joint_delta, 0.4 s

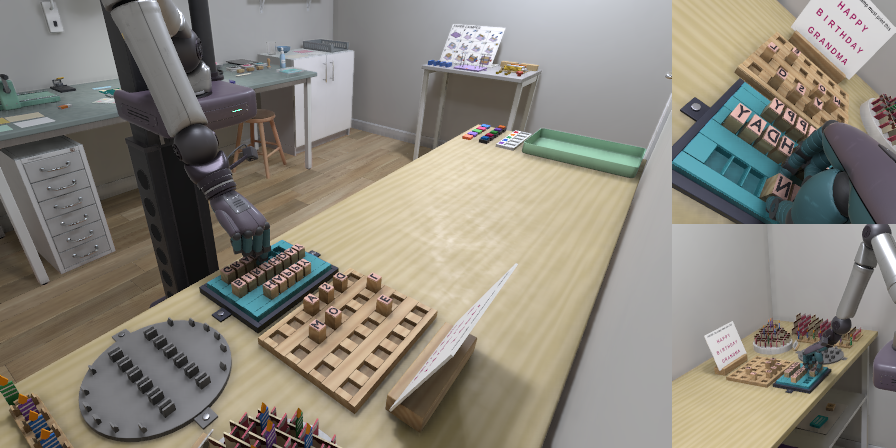R joints 46 54 21 115 -22 -18 -17, 489 -148 42, 1 0 -100, 100 4 1, 6, tips 15 32 123, 15 61 125, 7 45 63, -10 42 56, -22 41 51. Torso joints 751. Camera 1024 -537 503, -55 66 -51, 76 65 2

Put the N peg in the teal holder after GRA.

R502494502504500505502501t500498500i500502500m500500500r500500500l501499500
